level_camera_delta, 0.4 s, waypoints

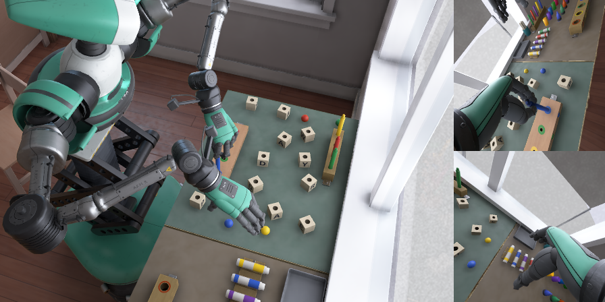R 27 922 557, 0 100 0, 95 0 -31, 96, tips 15 -12 123, 21 106 124, 4 106 125, -13 107 122, -28 104 102. L -17 1032 830, 1 100 1, -51 0 86, 3, tips 15 -34 124, 25 -52 125, 6 -53 125, -10 -40 59, -21 -40 54. Base. Camera 1157, 1 78 63, 100 -1 0

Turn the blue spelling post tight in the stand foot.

R500500500 L499500499499568501497t501485496i496510497m499508497r500499498l500499499 B500500500
